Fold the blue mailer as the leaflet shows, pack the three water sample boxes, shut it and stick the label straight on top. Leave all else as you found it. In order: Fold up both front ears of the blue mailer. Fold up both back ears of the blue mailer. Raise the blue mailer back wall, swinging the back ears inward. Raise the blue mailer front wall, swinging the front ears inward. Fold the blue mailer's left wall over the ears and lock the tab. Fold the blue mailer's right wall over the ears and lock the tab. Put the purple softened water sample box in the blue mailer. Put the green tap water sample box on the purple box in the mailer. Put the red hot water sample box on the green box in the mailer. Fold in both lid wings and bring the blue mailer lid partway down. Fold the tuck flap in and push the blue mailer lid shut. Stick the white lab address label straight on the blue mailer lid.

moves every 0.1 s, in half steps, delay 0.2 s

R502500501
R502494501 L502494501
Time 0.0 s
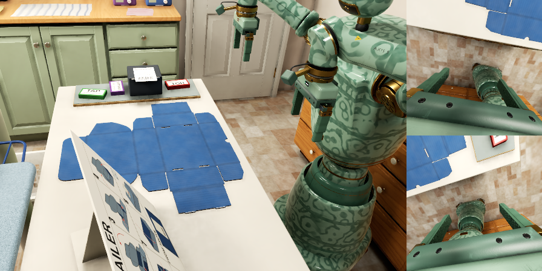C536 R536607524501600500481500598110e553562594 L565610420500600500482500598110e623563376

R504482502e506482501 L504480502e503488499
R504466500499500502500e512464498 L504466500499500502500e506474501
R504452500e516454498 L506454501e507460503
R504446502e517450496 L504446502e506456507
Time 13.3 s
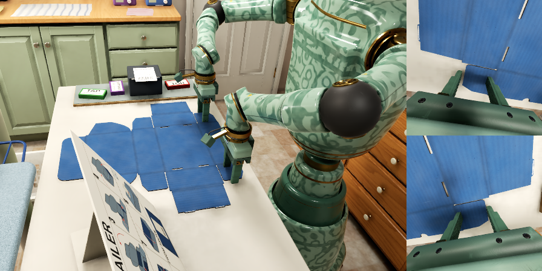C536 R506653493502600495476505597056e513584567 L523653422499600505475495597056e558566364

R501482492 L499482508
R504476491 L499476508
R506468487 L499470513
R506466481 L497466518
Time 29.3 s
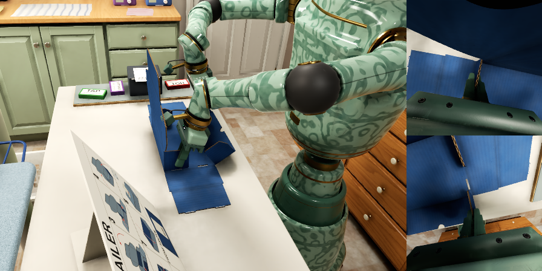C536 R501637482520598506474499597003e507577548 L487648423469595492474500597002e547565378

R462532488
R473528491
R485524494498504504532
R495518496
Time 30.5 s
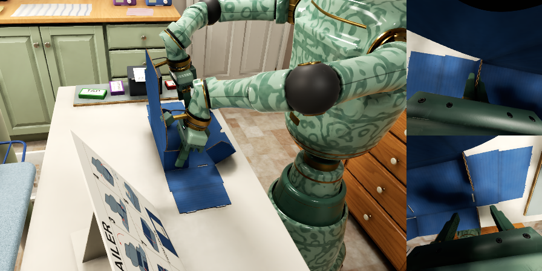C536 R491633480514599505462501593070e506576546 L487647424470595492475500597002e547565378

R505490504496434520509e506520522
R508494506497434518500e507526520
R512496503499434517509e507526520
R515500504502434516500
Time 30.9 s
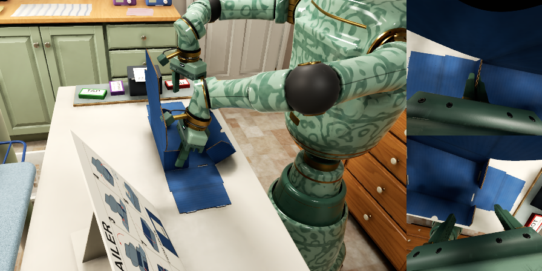C536 R492628480497600503424496564088e507577550 L487647424469595492475500597002e547565378

R520506504504432517509
R522510505504434515500
R524512504507436514504
R523512503506448511500
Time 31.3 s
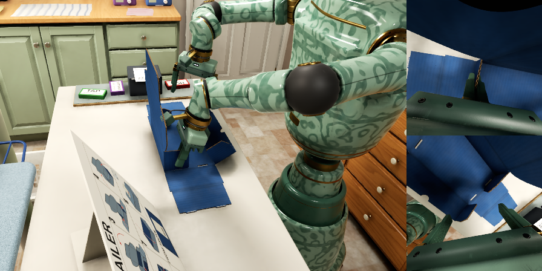C536 R495628481483599498403484519106e508582554 L487647424469595492475500597002e547565378

R516510503505462509500
R507506503502480505500e507516505
R502502501e504510500
hold
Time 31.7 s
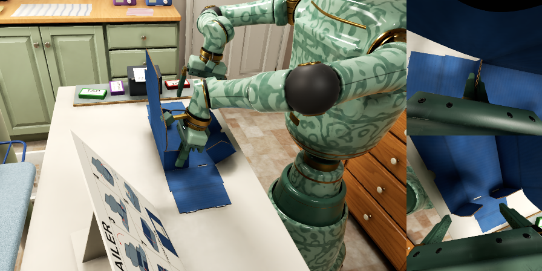C536 R500630482475597494406475477110e511588558 L487647424470595492475500597002e547565378

hold
R491514501502496501500
R482528501502492501500
R481522498
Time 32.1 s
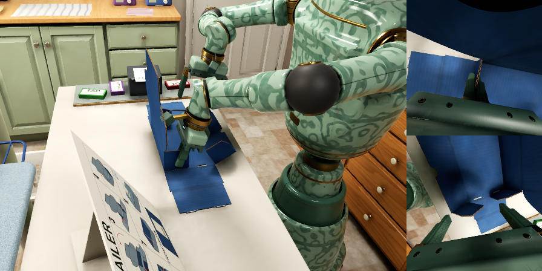C536 R500630482475597493406474476110e511589558 L487647424470595492475500597002e547565378

R482508497
R483500495
R481496494500500500497
R470492494
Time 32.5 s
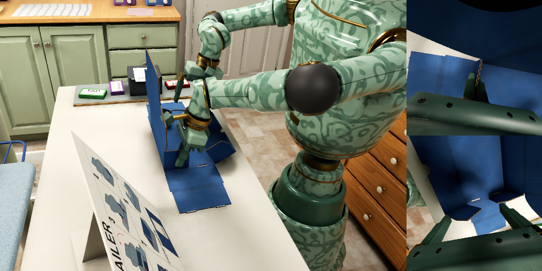C536 R497634482475597493407474473110e512592557 L487647424470595492475500597002e547565378

R463492490
R459498489501500498500
R461504490501500494496
R466508492501500494500
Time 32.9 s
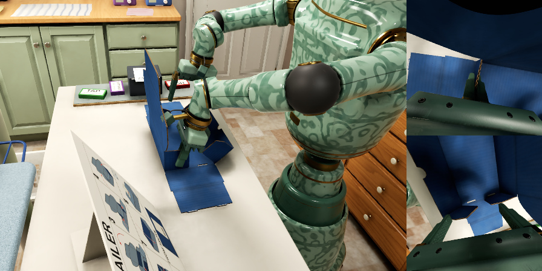C536 R492632480476597494407476473107e511590555 L488647424469595492475500597002e547565378

R476508496502500496500
R486508498
R494508499499500502500
hold
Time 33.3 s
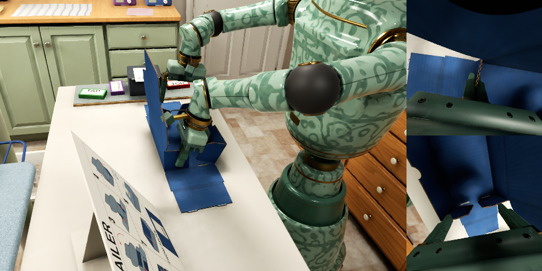C536 R485632478483598495406482472104e509589551 L488647424469595493475500597002e547565378

hold
R494510499501502494504
R489516500504502485506
R489518500507502479500
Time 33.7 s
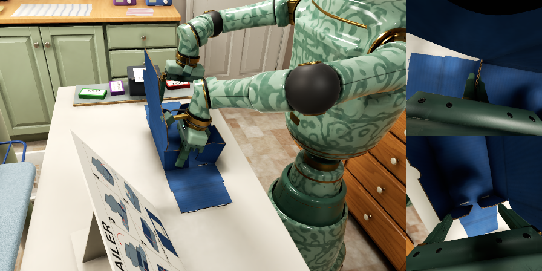C536 R485632478484599495405483472103e510589551 L488647424469595493475500597002e547565378

R491518501507502479500
R494516499505502483500
R496514500503502488500 L501512503500502496528
hold
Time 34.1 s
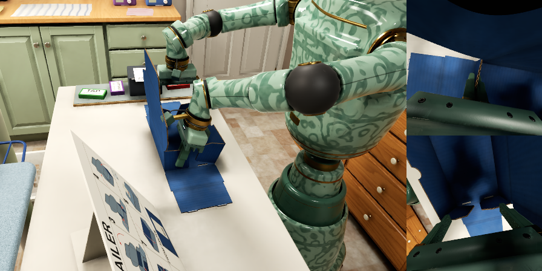C536 R483635478503600501404503473110e508587545 L488647424470595493475500597002e547565378

R497508501499500502494 L503508503
R497508501 L504484502
R497508501501502503487 L510462502
R496510500 L518436503
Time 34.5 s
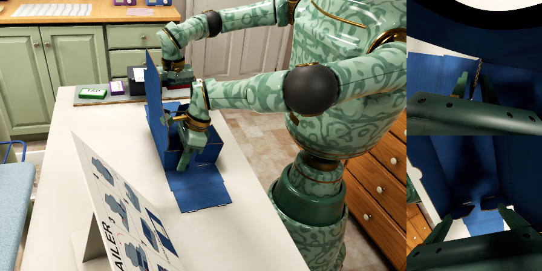C536 R483635478505600501404505473104e508587544 L488648424471595493476500597030e547565378

R493510497499502502484 L526420500501500498494
R493510497 L534430477503498493500
R493510497499502502486 L539452449503498488493
R492514499 L539486425504496485500
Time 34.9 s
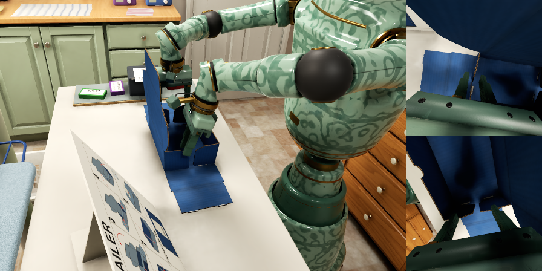C536 R481635477504600501403504474075e508587543 L493634424472596493476500597024e549557375

R492512499499502502493 L536512411504496480493
R494514499499504502500 L534524406505496478500
L533524408504496480490
R499514502502502501500 L535528408506496481500
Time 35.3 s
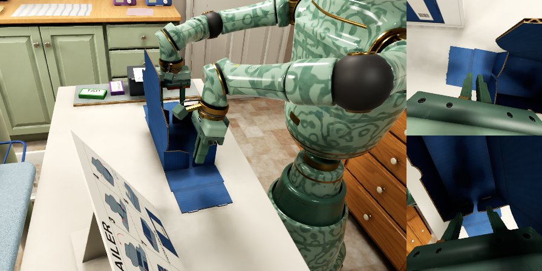C536 R480636477502600500403502476054e508588543 L501632407484599496473500596010e559554364

L532536411506496481500
L523556436502496486500e514524487
L513572464499498491500
L504562486
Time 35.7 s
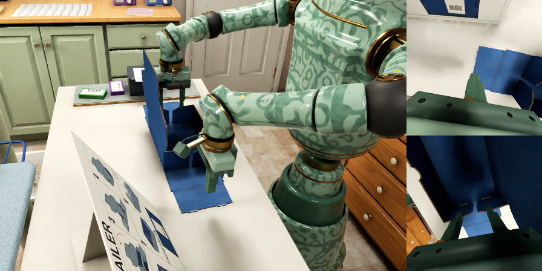C536 R480636477501600501403501476054e508588543 L509642387498600500470499595000e569561355

L500542496500500500500
L498524499
L499516502
L499512502
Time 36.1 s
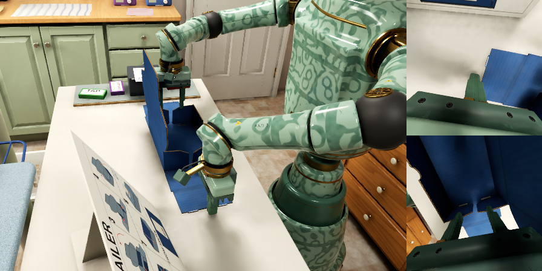C536 R480636477501600501403501476054e508588543 L509652385500600500470500595000e568566356

L497508501
hold
L498506499
hold
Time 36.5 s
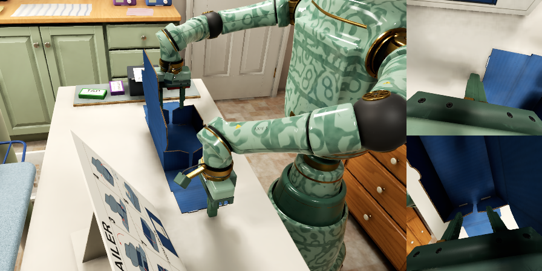C536 R480636477501600501403501476054e508588543 L509653385500600500470500595000e568567356

hold
L496502509
L494500519500498500500
L493500521
L494500515
L497494507
L497490507
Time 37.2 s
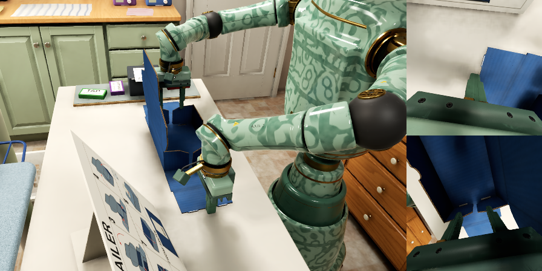C536 R480636477501600501403501477054e508588543 L509653388500600500469500595000e566567357

R499514502498500499500 L497484507
L496478509
L495474511
L494470515
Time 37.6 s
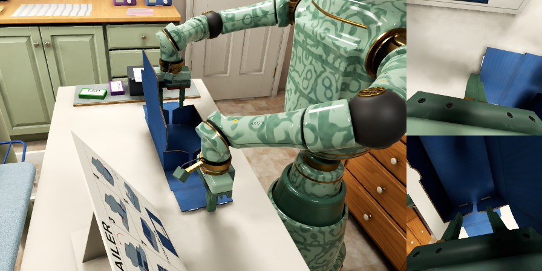C536 R480636477500600501403500477054e508588543 L509651388500600499469500595000e566566357

L492468518
L491466522
L491468527
L489470530
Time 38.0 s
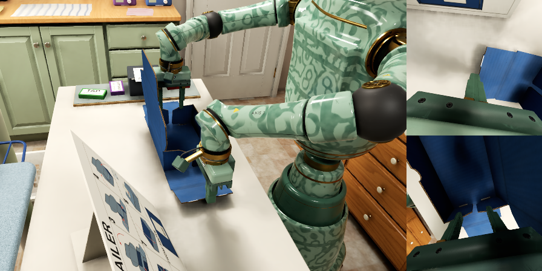C536 R480636477500600500403500477054e508588543 L508644390500600499469501595000e566561357

L487476536
L484482541
L484498541510500502500
L486518538515500504500
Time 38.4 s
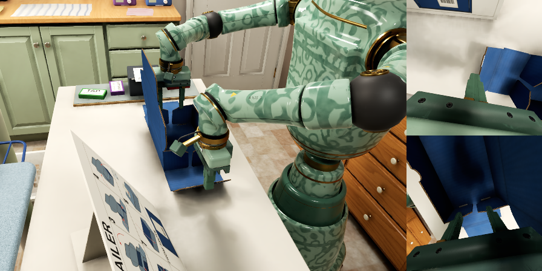C536 R480636477500600500403500477054e508588543 L506638396500600499469501595000e563558360

L488526532517500505500
L489524530518500508500
L492504523512500512500
L493480517503500514515
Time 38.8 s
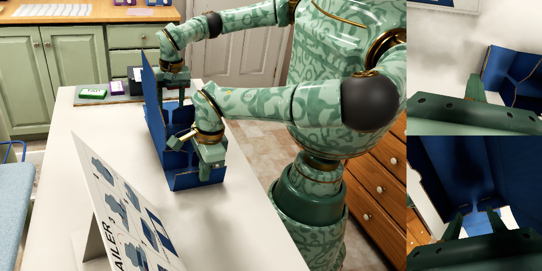C536 R480636477500600500403500477054e508588543 L504640403498600508469492595000e562562361

L490468518499500517500
L489466515497500518521
L490466513495500517500e504474500
L488468517495500517520
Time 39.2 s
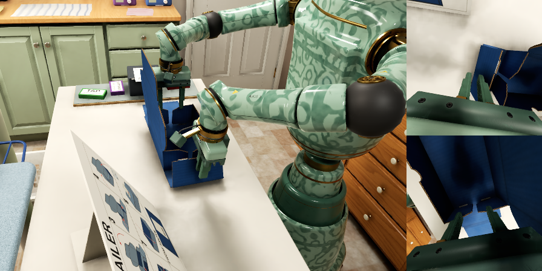C536 R480636477500600500403500477054e508588543 L502638406488598512470485594015e565562359

L486474522494500519500
L483482525495500522515
L481490529498502521500
L481498533500502520500
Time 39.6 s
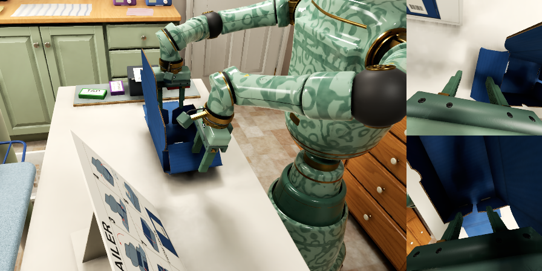C536 R480636477500600500403500477054e508588543 L500632410474596508472485595055e565557359

R502514501 L480506537502502520500
L481512540502504520491
L483516539499502517500
L484516537497502516500
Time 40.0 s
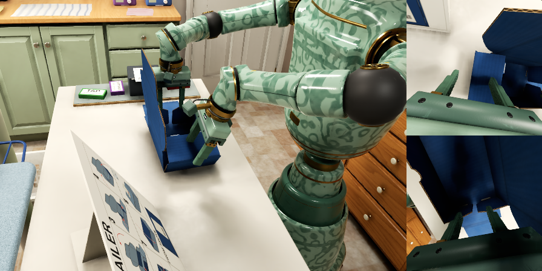C536 R480636477500600500403500477054e508588543 L496631418457590508477481595069e562559361

L490512524498502510500
hold
hold
hold
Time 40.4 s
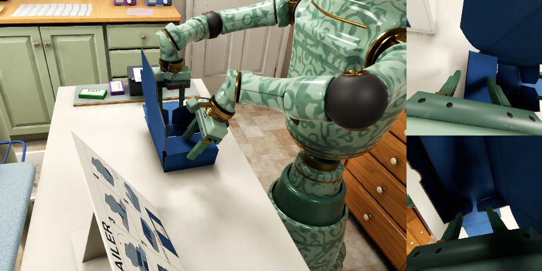C536 R480636477500600500403500477054e508588543 L493633424449586507480480596060e559562363

hold
hold
L494506515498500499481
L490510528494498498477
L492514525489494495500
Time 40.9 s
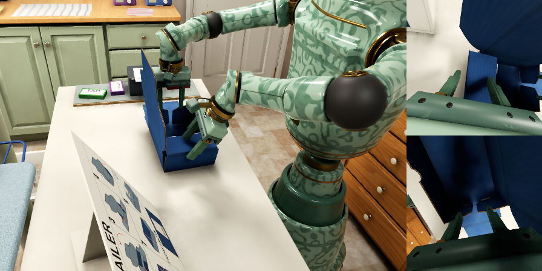C536 R480636477500600500403500477054e508588543 L493633424449586507480480596060e558562364

L496520514483492495500
L498526506483490495500
L498532504485490496500
L500536500487494494497
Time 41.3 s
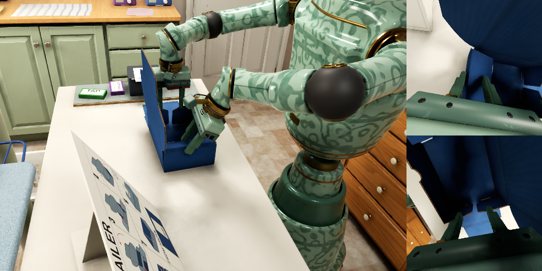C536 R480636477500600500403500477054e508588543 L492636429451587499476488596037e553562371

L500538500491496496500e483510525
Re503514497 L500536500494496498500
L501532498496498498493
L501522494496500500500
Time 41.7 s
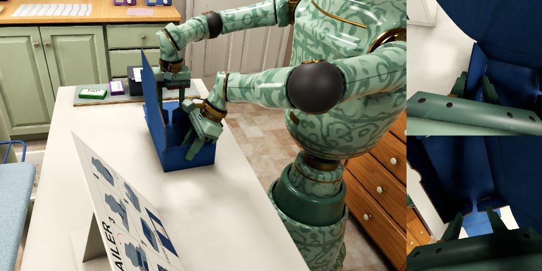C536 R480636477500600500403500477054e508588543 L492644429454588487470498595035e547564379

L502518494497500501490
L501510492498500504489
L501506494499500506490
L502504490498500506491
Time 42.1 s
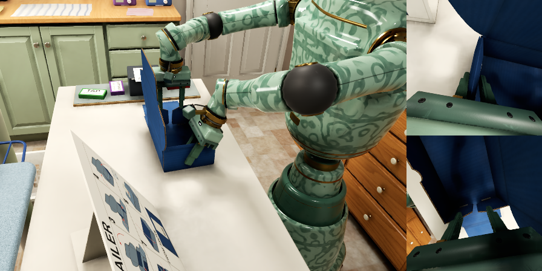C536 R480636477500600500403500477054e508589543 L493648428453587485469500595019e547566378

L502502490498500506493
L501502492498500504494
L501502494499498502495
L500502496500498500495
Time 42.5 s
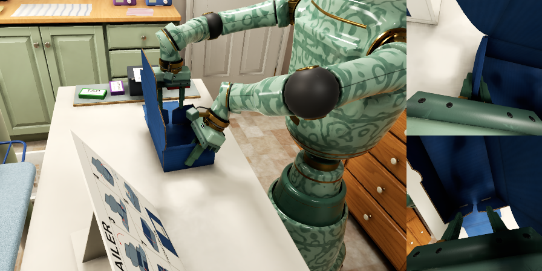C536 R480636477500600500403500477054e508589543 L493648427450585484470500595010e547567377

hold
hold
L500500496500500500500
hold
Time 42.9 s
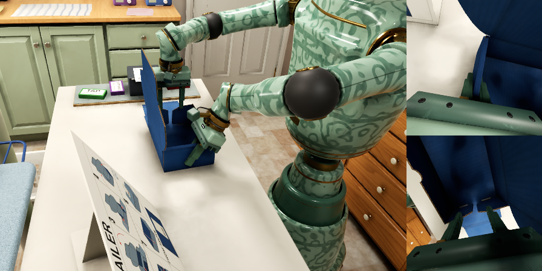C536 R480636477500600500403500477054e508589543 L493648427450585484469500595008e547567377

L500502496500500500508
L500504496
L500508496
L501512494
